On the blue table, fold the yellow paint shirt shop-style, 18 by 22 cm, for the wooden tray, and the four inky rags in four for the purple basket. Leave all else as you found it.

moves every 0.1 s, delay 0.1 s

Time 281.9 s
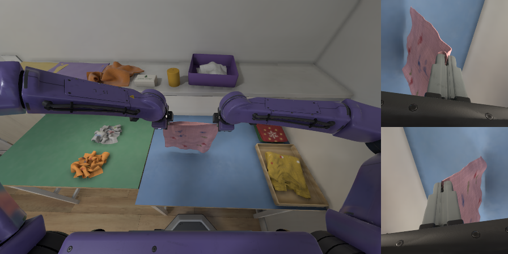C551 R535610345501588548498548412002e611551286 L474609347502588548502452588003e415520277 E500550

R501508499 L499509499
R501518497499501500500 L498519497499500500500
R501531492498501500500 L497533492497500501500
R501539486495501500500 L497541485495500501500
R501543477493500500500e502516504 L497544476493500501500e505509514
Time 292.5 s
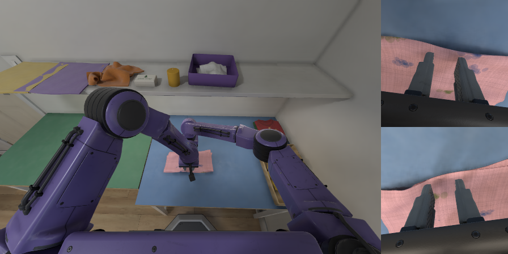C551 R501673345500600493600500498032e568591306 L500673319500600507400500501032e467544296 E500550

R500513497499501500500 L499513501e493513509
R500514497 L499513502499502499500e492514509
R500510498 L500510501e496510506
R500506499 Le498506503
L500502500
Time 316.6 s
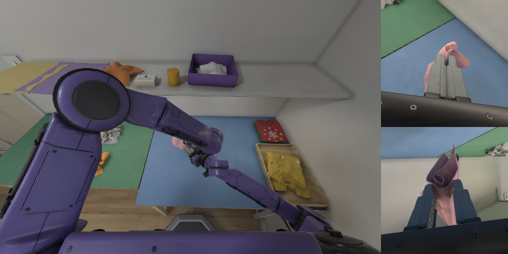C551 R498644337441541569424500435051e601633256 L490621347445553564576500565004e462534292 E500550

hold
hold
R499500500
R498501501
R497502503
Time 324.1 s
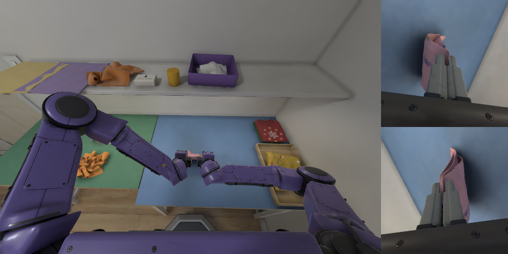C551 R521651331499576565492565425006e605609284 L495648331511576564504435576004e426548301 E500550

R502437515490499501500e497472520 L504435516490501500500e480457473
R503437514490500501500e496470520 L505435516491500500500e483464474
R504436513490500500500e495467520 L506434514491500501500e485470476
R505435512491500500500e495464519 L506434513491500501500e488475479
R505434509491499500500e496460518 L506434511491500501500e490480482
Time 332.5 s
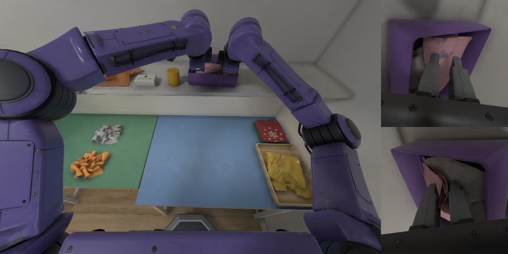C551 R537564385500568573492573432018e595568301 L511560383512568572503427568018e439529292 E500550

R499486484 L497486485
R500481479 L496480480
R501475475498500501500e503487497 L495475476498500501500
R503471473495500501500 L492470473496500501500
R505466472491500501500 L490466472491500501500e494490490
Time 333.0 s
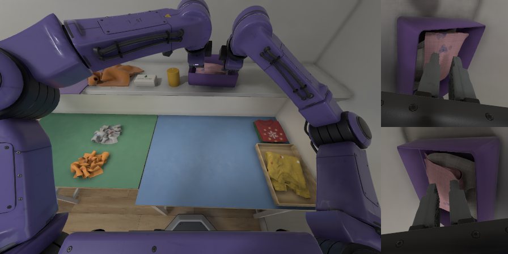C551 R537556377500569572491572431018e597564300 L510553376512569571503428569018e436524288 E500550

R508461472487500501500 L487462473487500501500
R510460474485500501500 L485460476484500501500
R511462478485500501500 L485462480484501501500
R510470484488500501500 L488470486488501501500
R507481490 L493482492
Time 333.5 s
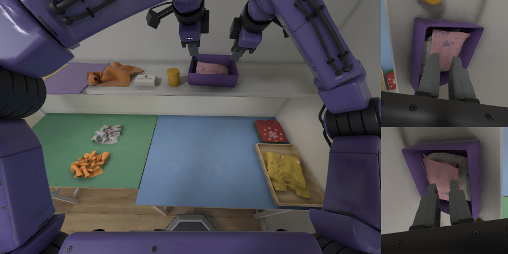C551 R541542368499581559490558419018e595550297 L504538367511581558504442581018e437521285 E500550

hold
hold
L499499500499500500500
hold
hold
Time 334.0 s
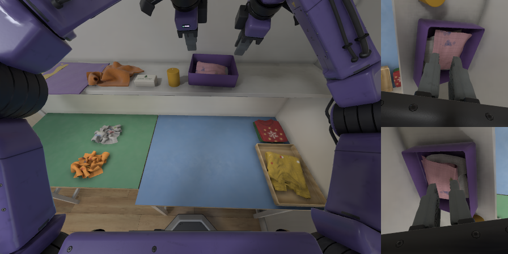C551 R542540366498583556490556418018e594547296 L503536366511583555504444583018e438521284 E500550

hold
R501501490498500500513e504501498 L492501490498499501513
R503503479496500499500e509497494 L482503480495498502500
R505505463493500498500e517492487 L469505465492497502500
R506507452491500498500e522487480 L459508454489497503500
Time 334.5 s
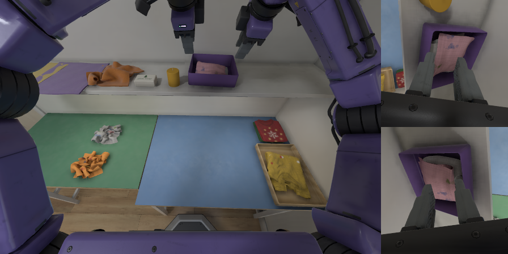C551 R543541359499585553491552415031e597547294 L497537359509586551504449586031e433519282 E500550

R507509446489500497500e525483475 L451512448488496503500
R509513445487500497500e525480470 L447516448486496503500
R511517450487500497500 L444520453486495503500
R512521456487500498500 L442524458486495503500
R512525462489500499500 L441529465487494502500e451512479
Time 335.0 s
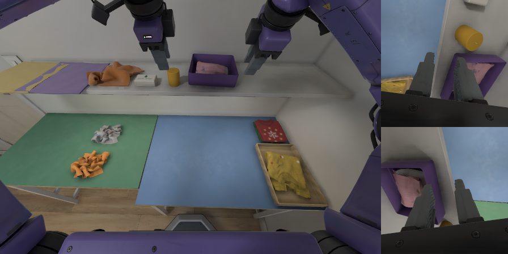C551 R547545341502591541493541409031e607541284 L479543342504592538500462593031e414518272 E500550

R512530467491500500500 L441534470489493500500
R512535471492500501500 L443540475491493500500
R512539475493500501500 L445545479492493500500
R512542477493500500500e522522489 L447549482493493500500
R512543479494500500500 L449551484493493499500
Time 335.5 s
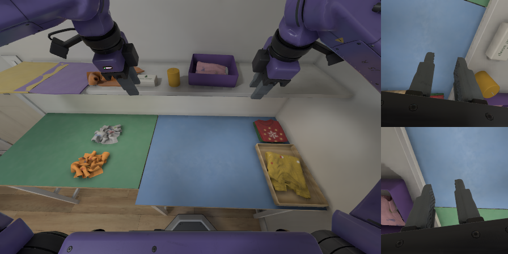C551 R551559330502595531492531405031e617546278 L456559332501596527491473596031e394527264 E500550

R511545481494500500500 L450553485493493499500e460539484
R511546483495500500500 L451554486493494499500
R510548484495500500500 L452555487493494500500
R510548486495500501500 L454556489494494500500
R510549487495500501500 L455556489494494500500
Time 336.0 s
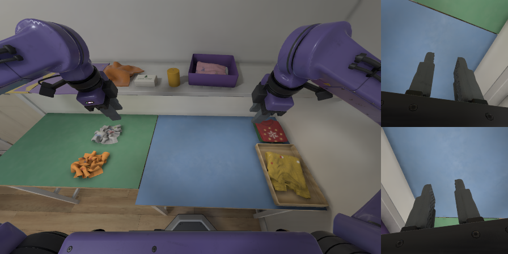C551 R556578323502597525492525403031e624556273 L436580326501598519483482597031e379543257 E500550

R511549488495500501500e514526486 L455556490494494500500
R511549489495500500500e512525487 L455556490494493499500
R510549490495500500500e512524486 L455556491494493499500
R510549490494500500500e510521486 L455557491495493500500
R510549491494500500500e509519486 L455557491495493500500
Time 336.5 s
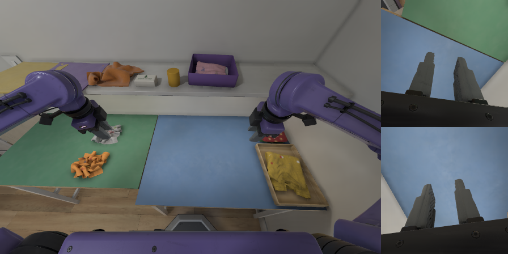C551 R560598318501598518492518402031e629566267 L418603323501599511474490596031e371562248 E500550

R511550491495499500500e508518485 L455556491496493501500
R510550492495499500500e509517485 L456556492497493501500
R510551492495499501500e508517485 L456557492497493501500
R510551493495499501500 L457558493497493501500
R510552493496499501500 L457559493497493500500
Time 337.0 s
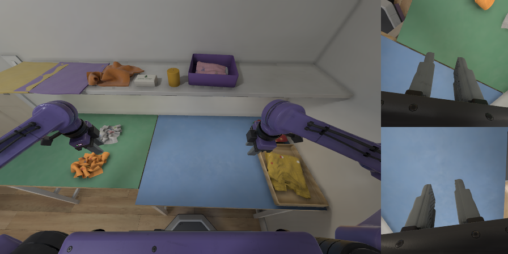C551 R564618315500599510493510401031e632573262 L401626319500600506464494593031e369577239 E500550

R510552494496499500500 L458559494497493500500
R509553494496499500500 L458560494498494500500
R509553495495499500500 L459560495498494501500
R508554495495499500500 L460560496498494501500
R508553496496499500500 L462558497498493501500
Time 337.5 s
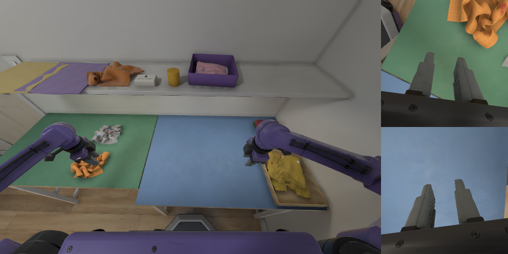C551 R568640313500600504494504400031e633577259 L384650317500600502456498590031e369583234 E500550

R507546497497499500500 L467550498498494501500
R506535498497499500500 L474538499
R504521498 L484523500500497501500
L492511500
L497504500500499500500
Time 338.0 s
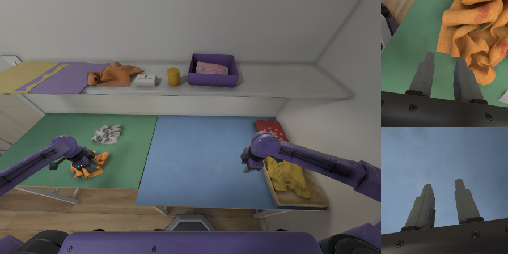C551 R570653312500600500496500400031e633580260 L375665316499600500451500587031e369580238 E500550

L499501500500500500500
R500500500
hold
L499501501500499500500
L497505503500496500500
L494510505500493500500
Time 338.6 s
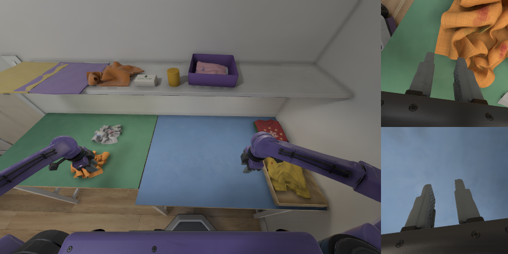C551 R570654312500600500496500400031e633580260 L374665317500600500450500587031e369579239 E500550

L492516508501489500500
L492520507501488500500
L494524505501490500500
L497523503500493500500
L499519501500496500500
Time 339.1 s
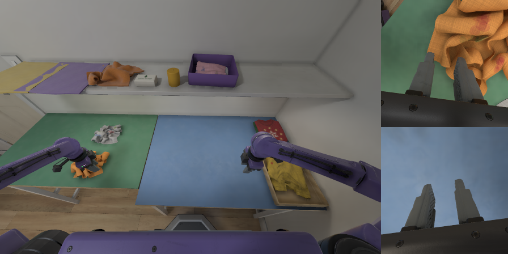C551 R570654312500600500496500400031e633580260 L372673319500600500439500579031e370572249 E500550

L500513501
L500507500
L500503500
hold
hold
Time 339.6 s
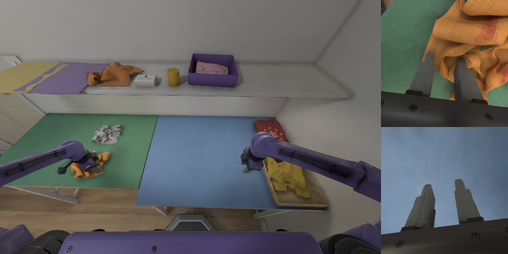C551 R570654312500600500496500400031e633580260 L372677319500600500437500578031e371571252 E500550

hold
L500500500500499500500
hold
L500500500500500500469
L500500500500500500500
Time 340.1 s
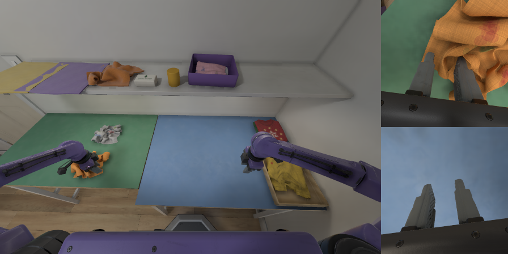C551 R570654312500600500496500400031e633580260 L372677319500600500437500577031e371571252 E500550

hold
hold
L500501500
hold
hold
hold
L500502500
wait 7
L500501500
hold
hold
L509497502
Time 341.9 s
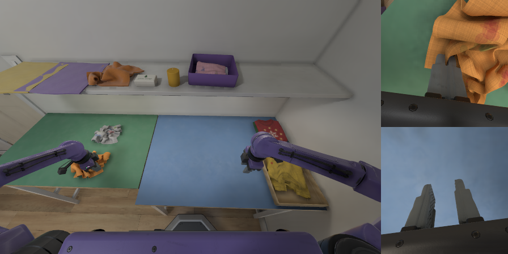C551 R570654312500600500496500400031e633580260 L372677319500600500437500577003e371571253 E500550

L519492504
L534489509500500499500
L544488513
L552491517
L555495519e515485536
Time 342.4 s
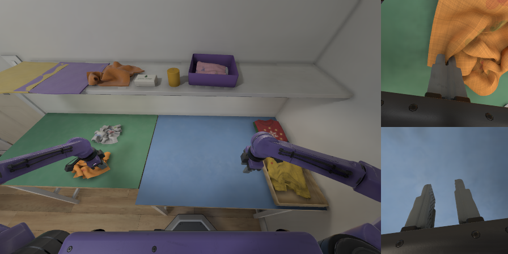C551 R570653312500600500496500400031e633580260 L384673323500600500437500577003e373567258 E500550

L555498521e519486540
L555499522e522488541
L555499523e525491542
L555499524e527494541
R500500500 L556499523
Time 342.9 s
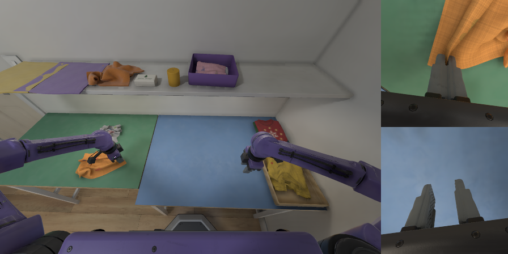C551 R570653312500600500496500400031e633580260 L406673332500600500437500577003e381562275 E500550

L556500522
L556500522
L556500522500501499500
L555500522500502499500e534503531
L555500522501503500500e535505529
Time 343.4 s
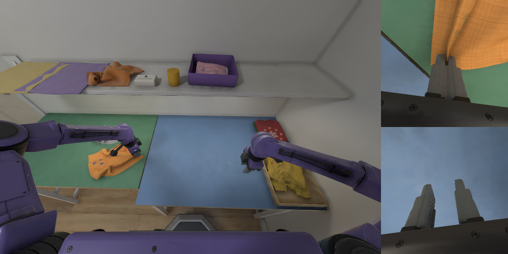C551 R570654312500600500496500400031e633580260 L430673342500600499438501578003e395561290 E500550

L555500522501503500500e536507527
L556500522501503500500e539507526
L556500519500503499500e539509524
L557501516500503499500e540507521
L558501510500503499500e538508518
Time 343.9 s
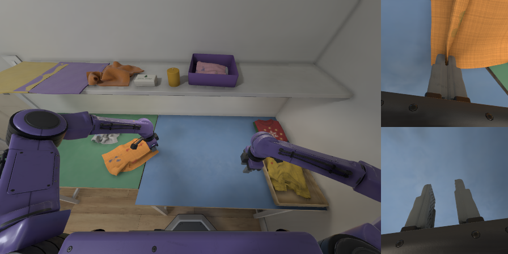C551 R570654312500600500496500400031e633580260 L453673350500600499441501581003e410564300 E500550

L559501504501504500500e539506516
Re500503498 L559501497501506500500e538505513
L559500492501507500500e537503511
L558500488500508500500
L557500484500508499500
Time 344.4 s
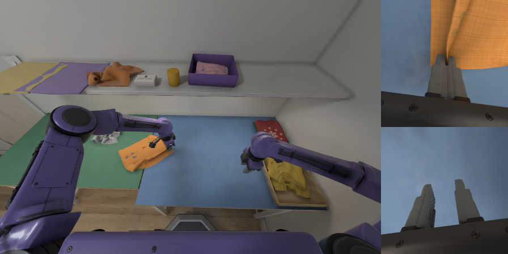C551 R570654312500600500496500400031e633581260 L474674349500600500447500585003e426565306 E500550

L556500481500508499500
L555501479500508499500e533503504
L554501477500508500500e535504503
L553501474500508500500e533503501
L550501470500508500500
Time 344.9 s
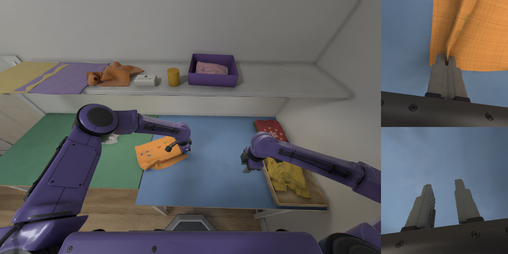C551 R570654312500600500496500400031e633581260 L496674341500600500456500590003e440566307 E500550

L548501465500508499500
L544501460500507499500
L542502458500507500500
L539504456500507500500e531498495
L538505457500506500500e530503495
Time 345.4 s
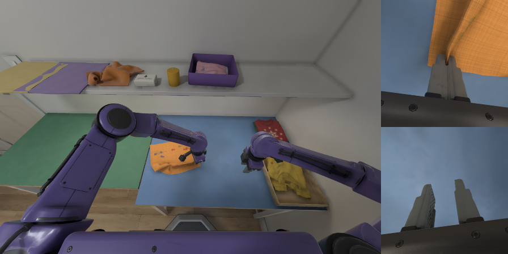C551 R570653312500600500496500400031e633581260 L514674326500600500466500594003e453565306 E500550

L531507462500505500500
L524507471
L514505483
L507503492
hold
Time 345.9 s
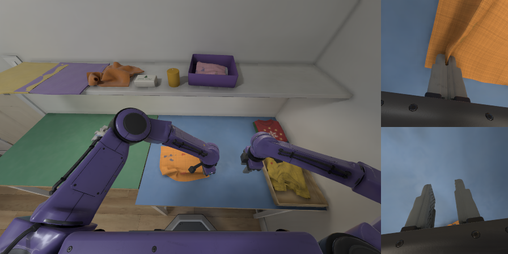C551 R570654312500600500496500400031e632581260 L523677315500600500470500595003e461567305 E500550

hold
hold
L500500499500501500528
hold
hold
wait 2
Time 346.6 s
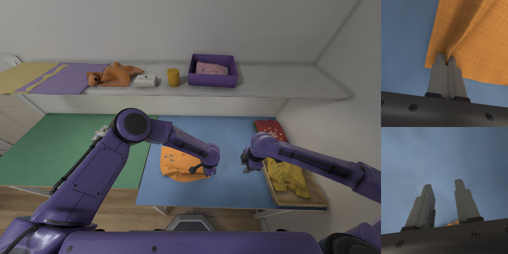C551 R570654312500600500496500400031e633581260 L524677315500600500471500596011e461567304 E500550

hold
hold
hold
L499495500
L499486500
L493475501499501500500
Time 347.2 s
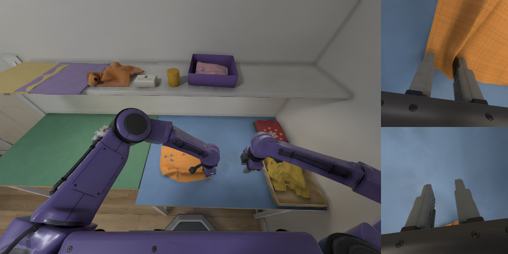C551 R570654312500600500496500400031e632581260 L524677315500600500471500596031e461566304 E500550

L485466501499503500500
L472465501499505500500e468471501
L461470500500506500500e459473501
L453477500500506500500
L448483500500506500500
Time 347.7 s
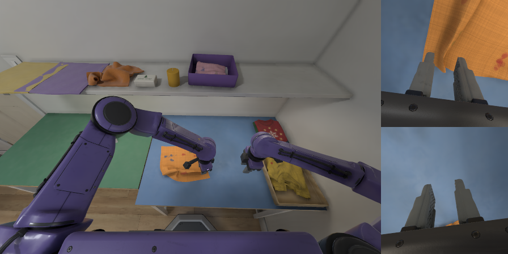C551 R570654312500600500496500400031e632581260 L515664315501600500476500597031e449555305 E500550

L445488499500506500500
L444492499499506501500e452486494
L443496499499507501500e451491493
L444498500499507501500e451494491
L443500500500507500500e452495488
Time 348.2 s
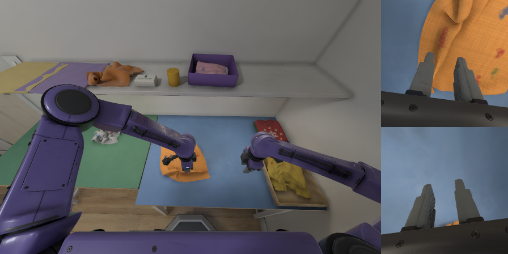C551 R570654312500600500496500400031e633581260 L490660315501600500485500599031e429549302 E500550

L444501500500507500500e453497486
L444502500500507500500e454499484
L444502500500507501500e453501481
L449503500500506501500
L458503499500505501500
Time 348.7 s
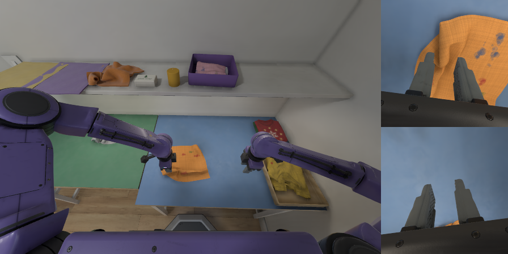C551 R570653312500600500496500400031e633581260 L468660315501600500495500600031e410548295 E500550

L472503499500504501500
L485501500
hold
L498500500
hold
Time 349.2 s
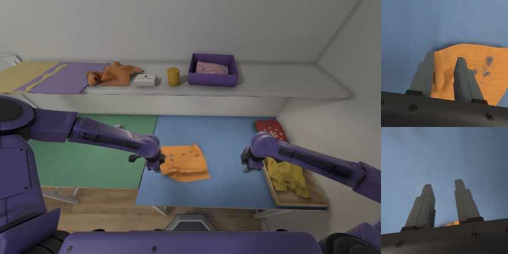C551 R570653312500600500496500400031e633581260 L461661315500600500498500600031e405548292 E500550

hold
L499501506
L499502514
L498504524500499500500
L498505531
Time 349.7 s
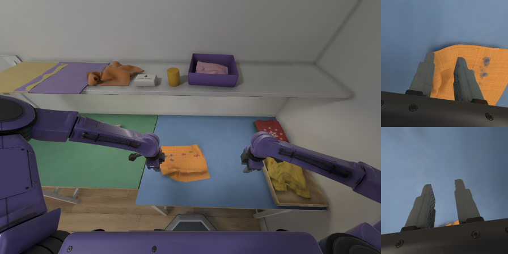C551 R570653312500600500496500400031e633581260 L460662320500600500498500600031e405549293 E500550

L497507536e503515508
L498508537500499500500
L498510537
L498511537500498499500
L499512536
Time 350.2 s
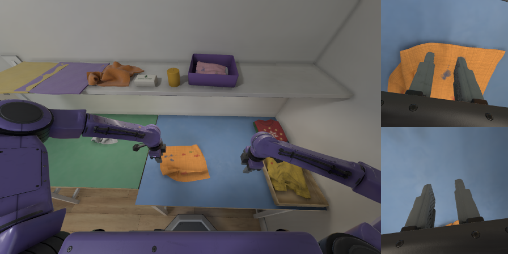C551 R570654312500600500496500400031e633581260 L460666334500600499496501600031e408555297 E500550

L499513536
L500513536
L500515536e514523511
L500518533e515525511
L500522528e515526510
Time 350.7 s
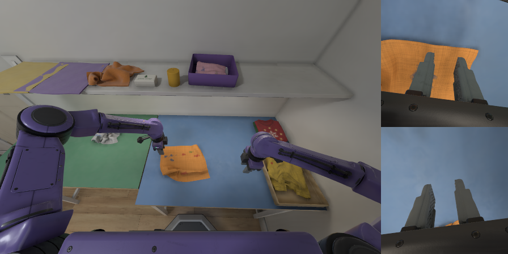C551 R570654312500600500496500400031e633581260 L459672348500600499496501600031e413564301 E500550

L500521520e511523507
L500519511
L500513505
hold
hold
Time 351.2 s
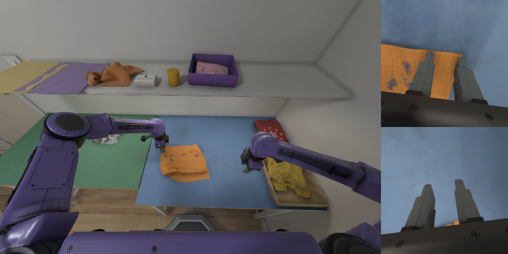C551 R570654312500600500496500400031e633581260 L460678352501600499496501600031e416570303 E500550

hold
hold
L500500500500500500490
L500502500500500500490
L500503500500500500490
L500503500500500500490
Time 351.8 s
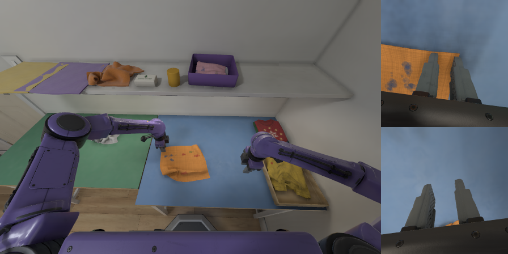C551 R570654312500600500496500400031e633581260 L460678353501600500496500600011e416571303 E500550

L500504500500500500490
L500504499500500500494
L500503499500500500494
hold
hold
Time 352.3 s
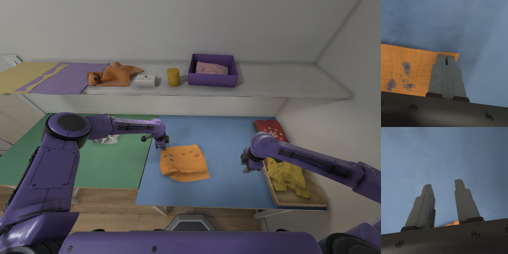C551 R570654312500600500496500400031e633581260 L460678353500600500496500600001e417570304 E500550

L500504499
hold
hold
L500503499
hold
hold
L500504499
hold
hold
hold
L500503499
hold
L500504499
hold
hold
hold
hold
hold
L500503499
hold
L500504499
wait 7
L500503499
hold
L500504499
hold
hold
hold
hold
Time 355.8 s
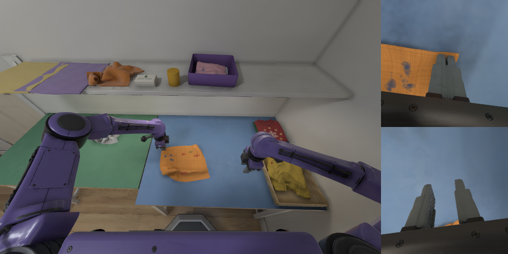C550 R570654312500600500496500400031e633581260 L460678353500600500496500600001e417570304 E500550

hold
hold
hold
hold
L500503499
hold
L500504499
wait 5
L500500499499500500540
L500497498
L499495496
L498493493
L498495491
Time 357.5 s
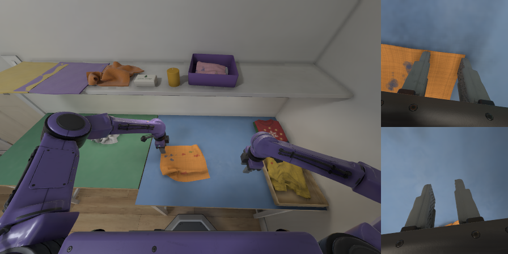C551 R570654312500600500496500400031e633581260 L459677351500600499496501600041e416569303 E500550

L499498490
L499502492
L499505496500500501500
L500507498
L500507499
